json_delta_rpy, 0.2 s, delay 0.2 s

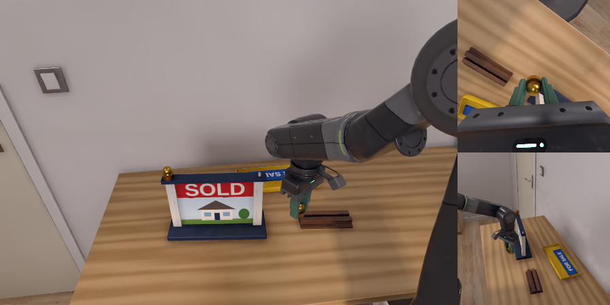R 479 111 160, 0 0 -100, -63 78 0, 28. Camera -43 293 682, 84 -1 -54, -3 -100 -3

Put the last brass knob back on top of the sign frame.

{"arm": {"position": {"x": 23.9, "y": 22.7, "z": 25.0}, "rotation": {"roll": -0.1, "pitch": 0.1, "yaw": 7.8}, "grip": 0.00}}
